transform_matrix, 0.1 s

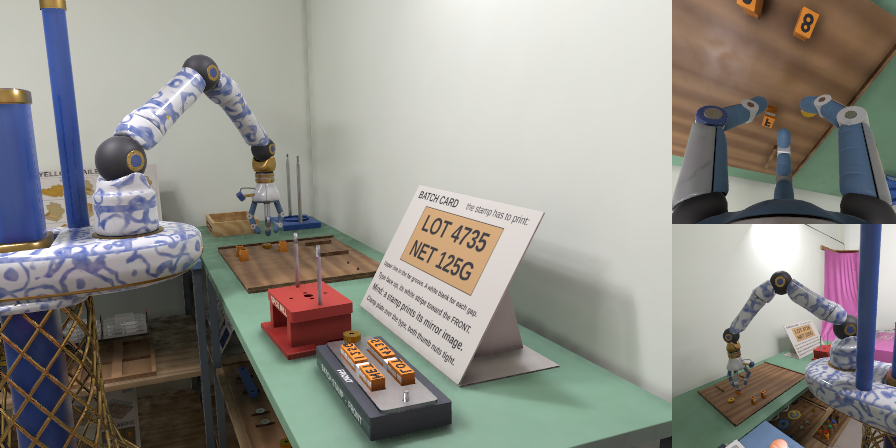R 459 323 81, -1 -1 -100, 14 99 -1, 44, tips 0 -30 147, 26 15 147, -26 15 147. Base. Camera 96 -1410 422, 32 93 -18, 94 -33 -3
matrix: -0.990 0.143 -0.008 0.459 0.143 0.990 -0.006 0.323 0.007 -0.007 -1.000 0.081; gripper: 0.044; thumb: 0.000 -0.030 0.147; index: 0.026 0.015 0.147; middle: -0.026 0.015 0.147
base: 0.000 0.000 0.000

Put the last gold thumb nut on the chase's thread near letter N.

matrix: -1.000 -0.031 0.001 0.460 -0.031 1.000 0.002 0.356 -0.001 0.002 -1.000 0.067; thumb: 0.000 -0.031 0.147; middle: -0.027 0.015 0.147
